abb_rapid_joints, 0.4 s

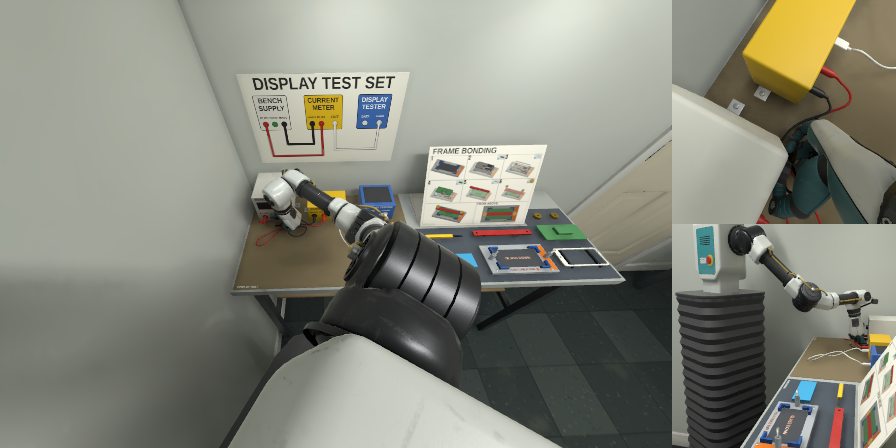R joints 17 41 71 -150 83 -34, 476 -469 29, 64 8 -76, -67 -42 -61, 24, tips 15 20 109, 17 74 109, 6 43 71, -10 41 63, -21 40 56. Torso joints 455. Base. Head -62 51. Camera 27 -73 700, 30 -56 -77, -88 -47 0
MoveAbsJ [16.6,41.0,70.6,-150.4,83.3,-34.5], vmax, fine, tool0;
g_MoveTo 23.9;
Set_thumb [14.9,19.9,109.0];
Set_index [17.1,74.5,109.4];
Set_middle [6.4,43.1,71.1];
Set_ring [-9.8,40.5,63.2];
Set_little [-21.2,40.1,56.1];
Set_torso [454.8];
Set_base [0.0,0.0,0.0];
Set_head [-61.9,50.5];

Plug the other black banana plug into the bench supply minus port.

MoveAbsJ [11.8,46.4,82.2,-144.9,89.1,-28.5], vmax, fine, tool0;
g_MoveTo 32.1;
Set_thumb [15.0,13.8,108.5];
Set_index [16.2,80.0,109.2];
Set_middle [6.4,43.0,73.8];
Set_ring [-9.9,40.6,65.5];
Set_little [-21.2,40.0,58.0];
Set_base [0.0,-0.1,0.0];
